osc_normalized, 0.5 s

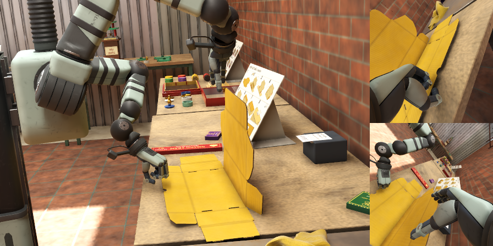R 477 -134 325, 0 3 -100, 24 97 2, 81, tips 13 -11 103, 18 89 104, 3 90 105, -11 90 102. L 321 2 17, 9 -7 -99, -77 62 -11, 0, tips 14 -24 91, 17 -28 64, 5 -36 62, -9 -34 56. Base. Camera 56 -1273 537, 26 93 -25, 95 -29 -7

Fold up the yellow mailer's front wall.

[-0.120, 0.020, -0.479, 0.017, -0.002, -0.039, -1.00, 0.000, 0.000, 0.000, 0.000, 0.000, 0.000, 0.000, 0.000, 0.000, 0.000, 0.000, 0.000, -0.004, 0.002, -0.002, 0.000, 0.000, 0.000, 0.99, 0.000, 0.000, 0.000, 0.000, 0.000, 0.000, 0.000, 0.000, 0.000, 0.000, 0.000, 0.000, 0.000, 0.000, 0.000]
